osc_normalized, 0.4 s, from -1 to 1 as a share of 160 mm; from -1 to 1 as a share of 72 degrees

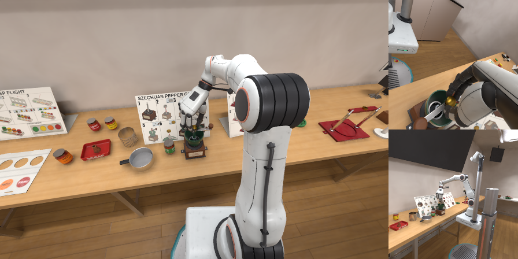R 523 147 1014, -1 0 -100, -63 78 1, 21, tips 21 43 176, 34 85 177, 9 85 178, -14 57 93, -30 56 84. Base. Head -1 48. Camera 20 156 1550, 67 -1 -74, -2 -100 0

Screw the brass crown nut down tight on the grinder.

[0.004, -0.003, -0.003, -0.005, -0.004, -0.548, 0.94, 0.007, 0.045, -0.019, -0.007, -0.023, -0.006, -0.005, -0.014, -0.005, 0.001, -0.005, -0.025, 0.004, 0.006, -0.024, 0.000, 0.000, 0.000, 0.000, 0.000]
